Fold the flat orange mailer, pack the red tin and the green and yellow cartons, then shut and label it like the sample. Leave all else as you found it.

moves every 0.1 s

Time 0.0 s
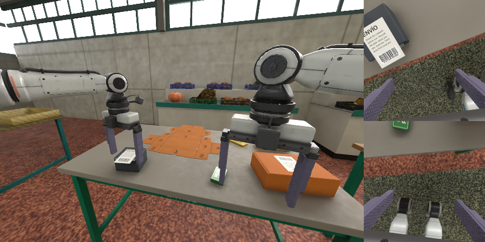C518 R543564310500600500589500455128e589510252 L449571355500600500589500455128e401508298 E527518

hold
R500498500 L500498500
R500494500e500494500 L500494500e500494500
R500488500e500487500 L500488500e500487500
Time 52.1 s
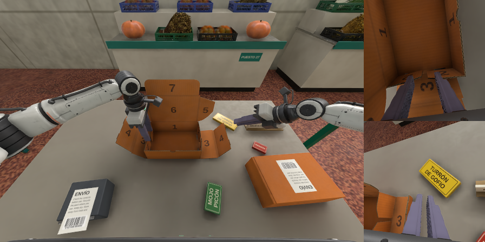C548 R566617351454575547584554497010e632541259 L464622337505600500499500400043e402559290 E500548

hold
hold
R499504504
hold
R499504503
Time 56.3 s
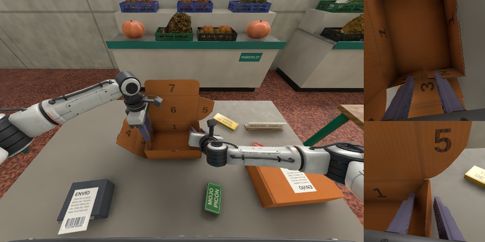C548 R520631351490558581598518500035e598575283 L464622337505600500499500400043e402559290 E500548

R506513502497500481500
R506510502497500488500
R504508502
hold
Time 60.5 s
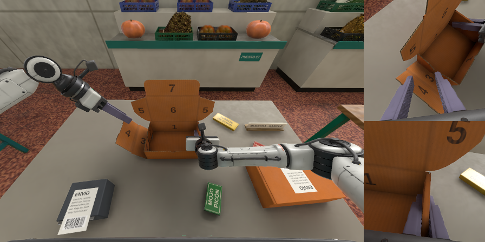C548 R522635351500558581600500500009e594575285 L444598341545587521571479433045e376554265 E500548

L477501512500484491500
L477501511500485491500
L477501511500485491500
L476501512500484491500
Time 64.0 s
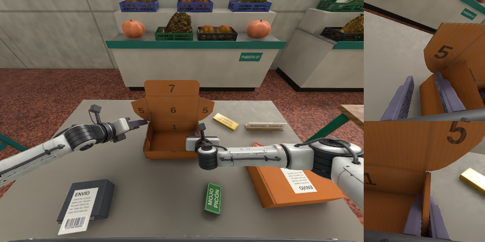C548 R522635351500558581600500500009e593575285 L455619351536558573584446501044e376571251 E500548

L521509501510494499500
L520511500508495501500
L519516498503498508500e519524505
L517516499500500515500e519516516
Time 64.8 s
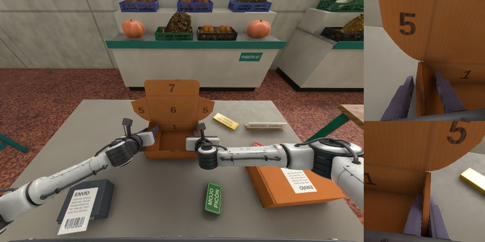C548 R522635351500558581600500500009e593575285 L464629351512557581598478500039e392590256 E500548

L494518500497500520500
L493514501497500519500
L495508501498500512500
L496506501
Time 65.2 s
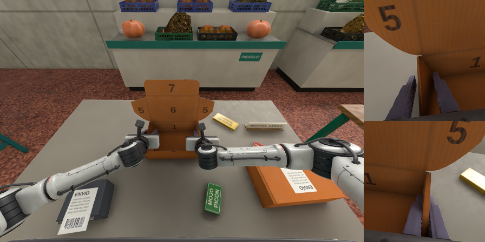C548 R522635351500558581600500500009e593575285 L463632351500560580600499501035e397592260 E500548

hold
L497505501499500501465
hold
hold
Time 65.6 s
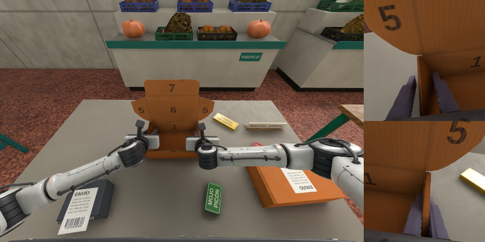C548 R522635351500558581600500500009e593575285 L463632351500560580600499500031e397592260 E500548

hold
hold
hold
hold
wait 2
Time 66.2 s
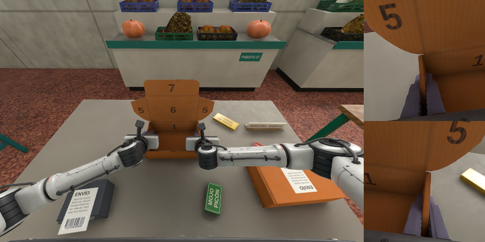C548 R522635351500558581600500500009e593575285 L462633351499560580600501501008e397592260 E500548

hold
L498516500502497499509
L494527500504495499500
L493529500505495500500
L493530500505495500500
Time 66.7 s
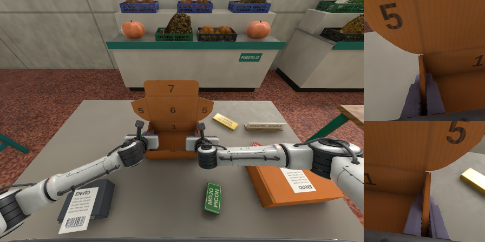C548 R521635352500558581600500500009e593576286 L461633352499560580600500501008e397592260 E500548

hold
L494526499502496502509
L497519499501499502500
L501510500502502501500
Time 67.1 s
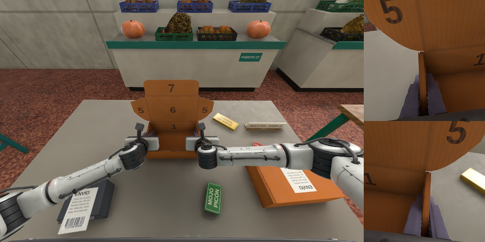C548 R521635351500558581600500500009e593575286 L461635351499558582600499502010e397593259 E500548

L502509500
hold
L501508500502501500500
Le498499498
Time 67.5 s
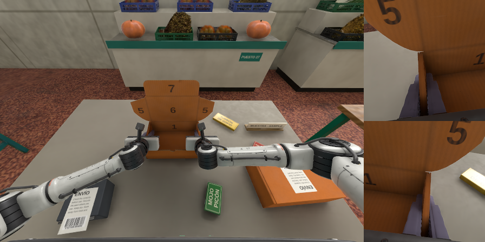C548 R522635351500558581600500500009e593575286 L462634351499558582600500501009e398593259 E500548

hold
hold
R500501501500500500500 L500501501500500500500
hold
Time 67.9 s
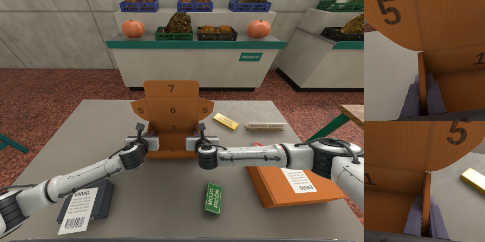C548 R522635351500558581600500500009e593575285 L462635351499558581600500501010e397592259 E500548

hold
hold
R500500500 L500500500500500500500
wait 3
R500500500500500500531 L500500500500500500531
hold
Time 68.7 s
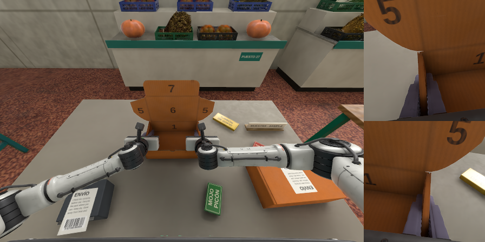C548 R522635350500558581600500500009e594575285 L462635350499559581600500501009e397592259 E500548

hold
hold
hold
hold
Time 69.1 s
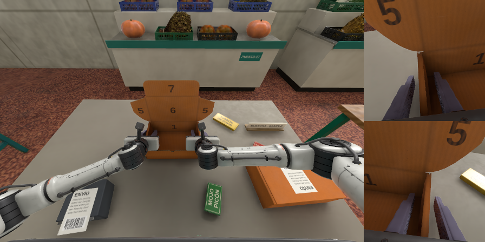C548 R522634350500559581600500500040e594575285 L462634351499559581600500501040e397592259 E500548

hold
R500496500502500500500 L500495499503501500500
R500489498504501500500 L500487496
R500476492 L499474489
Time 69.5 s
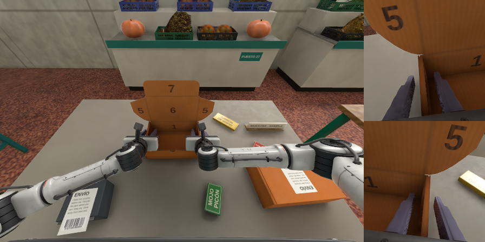C548 R522631349500556583600500500040e594575285 L462630349500557582600500500040e396591258 E500548

R500462485501500500540e506488504 L499460484501500500540
R505457481499501500540e510483505 L504457480500502500540
R513462479497503500540e513484502 L510464477499506501540
R525473480493505502540 L516476477499510502540
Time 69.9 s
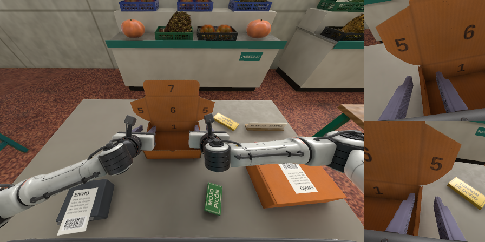C548 R526614341502559581600501497040e598569286 L465613340505557582600501493060e392588259 E500548

R537486479489509503540 L521488478499515502540
R538495482489509503540 L521496481496515502540
R531499486491507503537 L516499484492512503532
R526500489492507502500e517490490 L513501486490509504500e501490514
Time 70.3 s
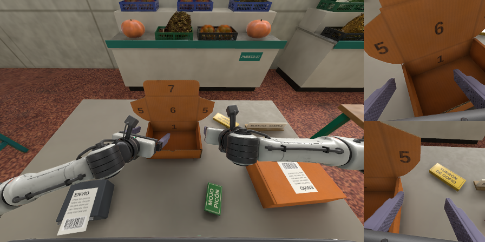C548 R540611334507571570599505485086e609565280 L472611332518564575596503474121e389584260 E500548

R524499490493506501500 L513502487490508504500
R521499491494505501500 L512502488492509502500
R519501493495505502500 L511501489495511498500
R517501495495504502500 L510500491496512496500
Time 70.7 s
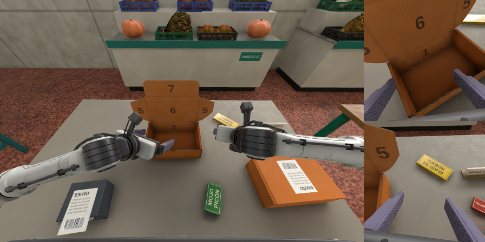C548 R549611330511577563597506477086e616561275 L478612326528571564591501459121e389581263 E500548

R515501495495504501500 L510499491497512496500
R515501495496504501500 L510500491497512496500
R516501495496504501500 L510500491497512496500
R518502496495504501500 L511499490498512496500
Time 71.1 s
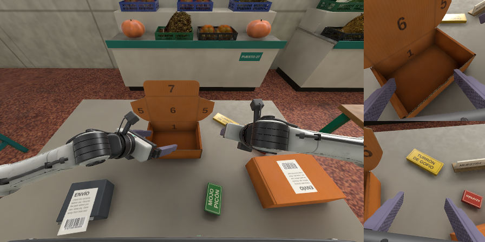C548 R556612328513581557596505471086e620559271 L482612322544572554582493443121e384576260 E500548

R521503497494504502500 L513499488499512497500
R524504496493505502500 L513499487500511497500
R524504496493506502500 L513499487501511497500
R530508498491507502500e513489485 L516499484501514498500
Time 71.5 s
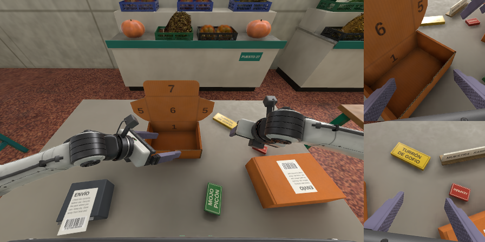C548 R567613326514587547593505463086e626556265 L488611316556569546570491429121e381574259 E500548

R540512500489509503500e515486481 L522499478500517499500
R547514501487511504500 L525498475500517500500
R548514501487511504500 L525498474501517501500
R541512501488509504500 L523498475501517501500
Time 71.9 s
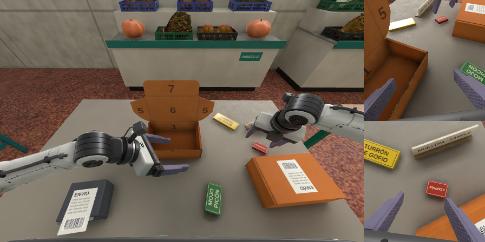C548 R587619326515595527586502448086e631551257 L499610305565569530549492413121e383573262 E500548

R531509501491507503500 L523498475501516501500
R519505500495504501500 L523499475501515502500
R507502500 L523499474501516502500
R501501500 L523498475502515502500
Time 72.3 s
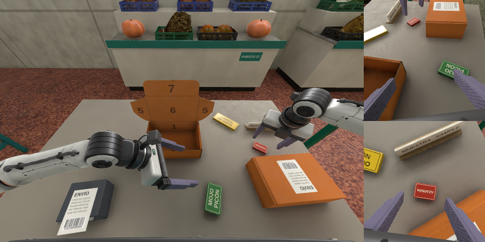C548 R594621327513597520583500444086e632550255 L509609294569571516527495404121e389575269 E500548

L522499475503514502500
L521500477504512501500
L519504480505511501500
L516508483504513501500e513502510
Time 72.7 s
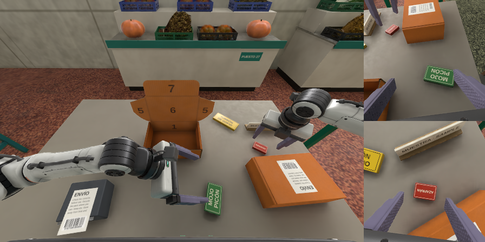C548 R594621327514597520583500444086e632550255 L518610284569572507508502400121e397578275 E500548

L512513485501516502500e510497511
R500500500 L508518487499517502500
L505523490498518502500
L502523493498516502500
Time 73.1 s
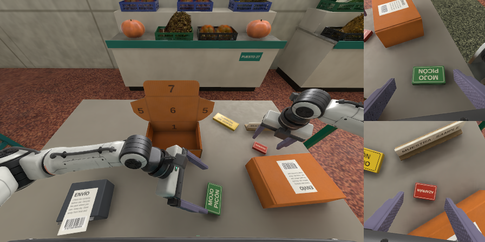C548 R594621327514597520583500444086e632550255 L521619280567574488482500402121e401577279 E500548

L500519496499512501500
L500512498500507500500
L500505499500503500500
hold
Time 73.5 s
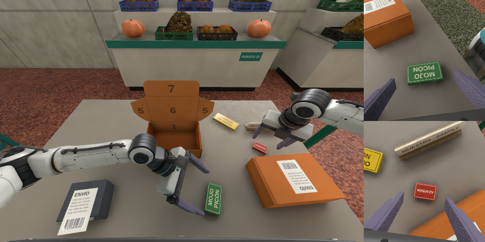C548 R594621327514597520583500444086e632550255 L521624278565574481473499404121e403578280 E500548

hold
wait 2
R501499499
R501498498 L500499500
hold
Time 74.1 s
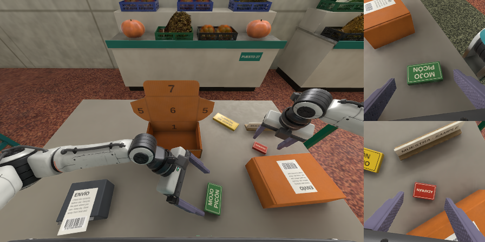C548 R594621326514597520583500444086e632550255 L521623278565574481473500404121e403578280 E500548

hold
hold
R501510502500501500497 L507508498500500501497
R503521504500501500496 L514517496500500501496
R504531507 L520524494500501500500
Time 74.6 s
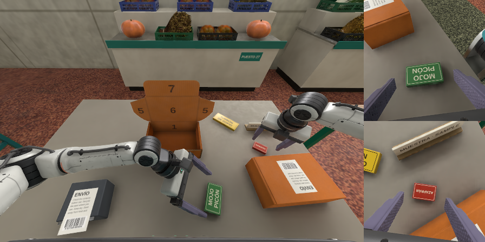C548 R595625327514597520582500443086e632552255 L524627278564575481473499404121e407580280 E500548

R504535508 L523528494
R504531506500501500500 L520525495501500500500
R503523504500500500497 L515517496501500500497
R502511502 L508509497
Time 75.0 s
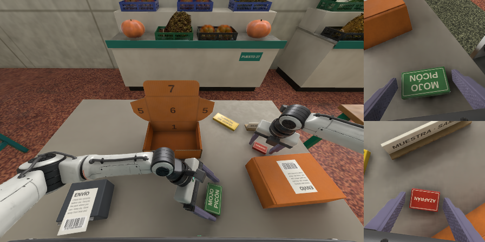C548 R596639330514597519582499443079e630556257 L533637275564574481472500404114e415586280 E500548

R500503501501500500497 L502503500500499500497
hold
R500500500500500500497 L500499500500500500497
hold
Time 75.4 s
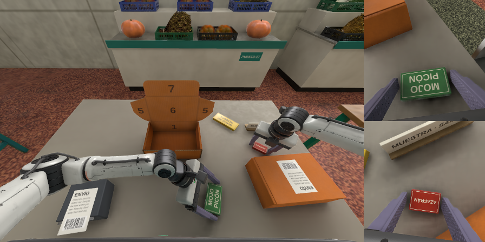C548 R596639330514597520582500443073e630557257 L533638275564574481472500404108e415587279 E500548

R500499500500500500497 L500500500500500500497
hold
R500500500500500500497 L500500500500500500497
hold
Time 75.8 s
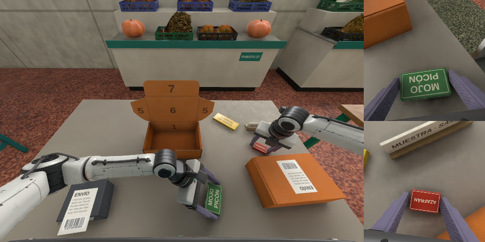C548 R596639330514597520582500443067e630557257 L533638275564574481472500404102e415587279 E500548

R500500500500500500497 L500500500500500500497
hold
R500500500500500500497 L500500500500500500497
hold
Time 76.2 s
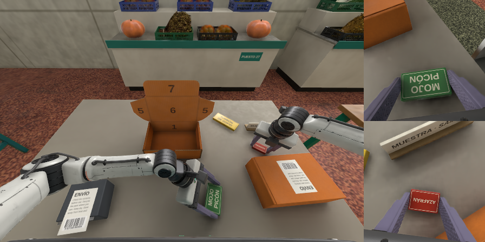C548 R596639330514597520582500443061e630557257 L533638275564574481472500404096e415587279 E500548

R500500500500500500497 L500500500500500500497
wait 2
R500500500500500500496
R500500500500500500509
L500500500500500500496
L500500500500500500509
hold
L500500500500500500497
L500500500500500500496
L500500500500500500509
L500500500500500500509
L500500500500500500497
L500500500500500500509
L500500500500500500509
hold
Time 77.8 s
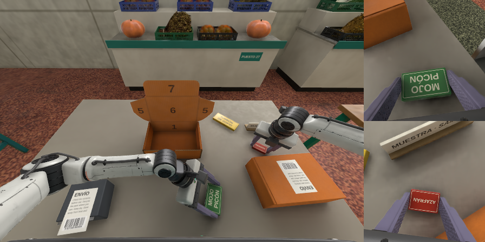C548 R596639330514597520582500443060e630557257 L533638275564574481472500404094e415587279 E500548

hold
R500489500 L500487500500500500497
R499476500 L499474501500500500509
R493466500500498500500 L496466506500497500509
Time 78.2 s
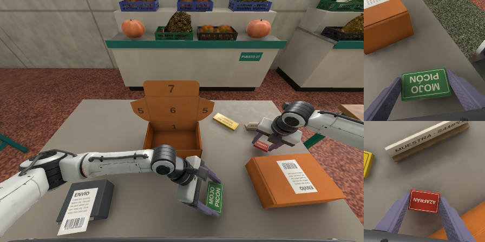C548 R596632330514597520582500443060e630555257 L533631276564575482473500404095e415585281 E500548

R486462500500496500500e501488504 L492464511500494500500
R475468500499491500500e497490511 L489471518500489500500
R465476500499486500500 L486482522500484500500
R459481501500484500500 L484488525500482500500
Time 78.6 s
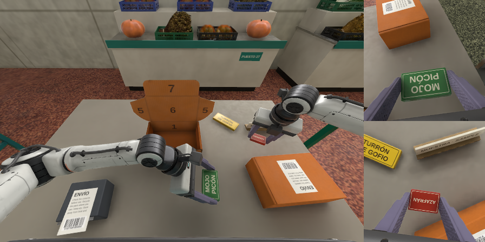C548 R583619330511597522591500457060e629551261 L527619284566575495492500400095e410580282 E500548

R456483500500484500500 L483489526500482500500
R456483500500484500500 L483489527500482500500
R456484500500483501500 L482490528500482500500
R456484500500483501500 L481490527500482500500
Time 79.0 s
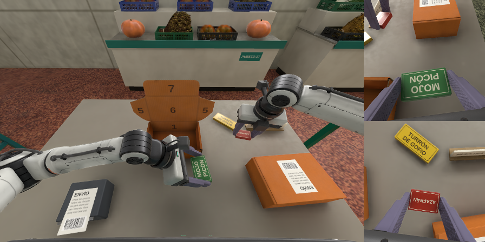C548 R564612330504597524598500482060e623552270 L520615296565575513520500402095e403579279 E500548

R457484500500484500500 L481489527500482500500
R465486500500487500500 L481489527501482500500
R475491500500491500500e488495514 L481490527501481500500
R488495500500496501500 L481490527500481500500
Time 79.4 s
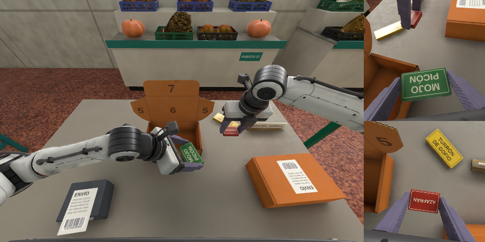C548 R550606330501597524600500499060e616551279 L511610308559575532547500412095e400579276 E500548

L481490527500482500500
R500500500 L480489526500482500500
L480489526500482500500e499495504
L480489526501482500500
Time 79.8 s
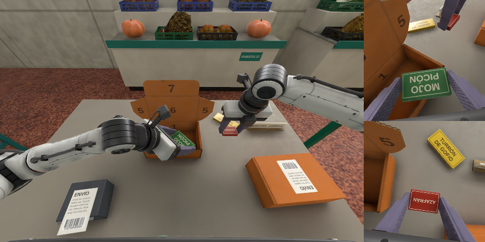C548 R550606330500597524600500499060e616551279 L502605320548575546570500428095e399577277 E500548

L480489527501482500500
L480489526500482500500
L479490525500482501500
L478490525500481501500
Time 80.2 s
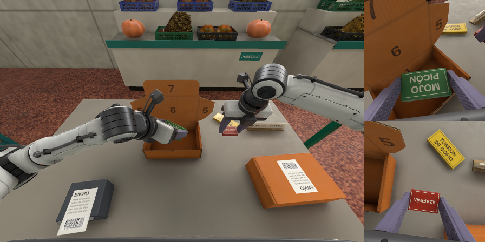C548 R550606330500597524600500499060e616551279 L493600331533575558587500450095e401576279 E500548

L479490525500482500500
L481493523501482500500
L483499519501482500500
L487509513500482500500
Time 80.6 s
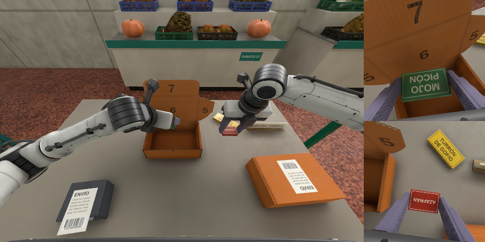C548 R550606330500597524600500499060e616551279 L485599341516574565597500477095e405576282 E500548

L491519508500482500500
L495527506500483500500
L497532507500486500500e514512498
L498530509500492500500
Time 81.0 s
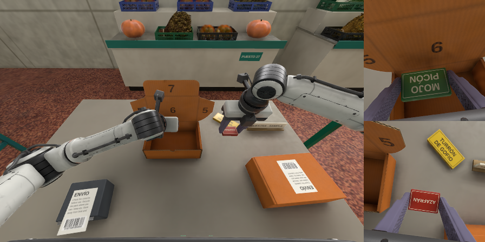C548 R550606330500597524600500499060e616551279 L482611344500574567600500500095e412582282 E500548

L499523510
L500513507
hold
hold
hold
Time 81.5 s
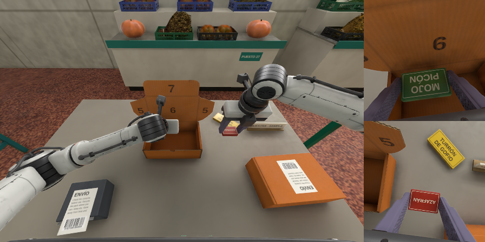C548 R550606330500597524600500499060e616551279 L482616347500575567600500500095e412583281 E500548

hold
L500511500
L500524500
L500535500501500500500
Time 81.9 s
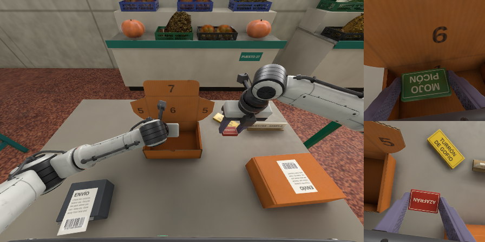C548 R550606330500597524600500499060e616551279 L482623347500574567600500500095e412585279 E500548

L501540500e499511490
L501534500
R500500500 L500524500500500500510
L500513500500500500509
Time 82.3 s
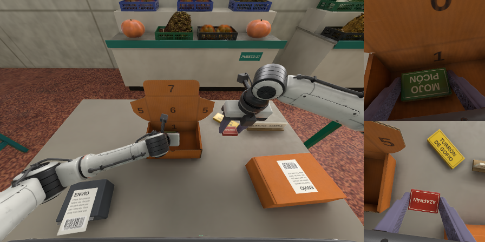C548 R550606330500597524600500499060e616551279 L482637347499574567600500501095e412589276 E500548

hold
hold
hold
hold
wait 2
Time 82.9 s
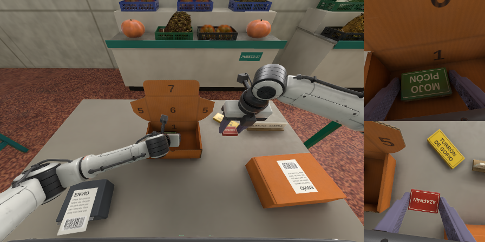C548 R550606330500597524600500499060e616551279 L483637347499574567600500500104e412590275 E500548

L500487500
L500474500
L500461500
L500453499500500500497e500484514
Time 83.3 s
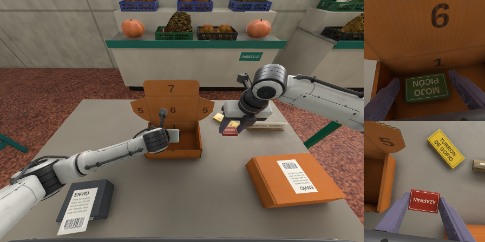C548 R550606330500597524600500499060e616551279 L482627347500574567600500500104e412587278 E500548

L497451498500500500496e498481515
L493456496499502500500
L492470495499508501497
L492484494499514502500
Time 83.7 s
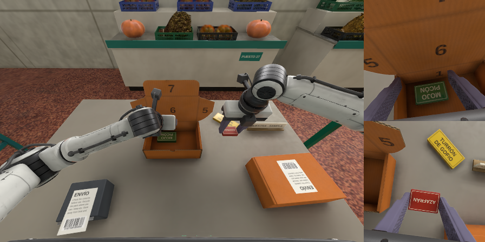C548 R550606330500597524600500499060e616551279 L480608345503574567600501495097e408580282 E500548

L491491493498517502497
L490494492498518502500
L489495491498518502497
L488496490498518501500
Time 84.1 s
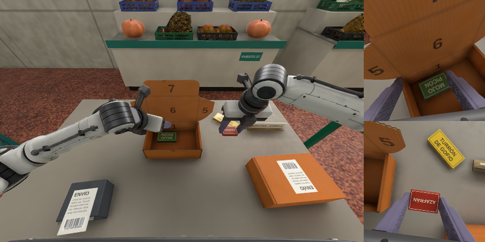C548 R550606330500597524600500499060e616551279 L476605341518577562595503468091e395574276 E500548

L487495490498517501497
R498500500 L487496490498517502500
R487501499 L487496489498518502497
R474502498 L486495489498518502500
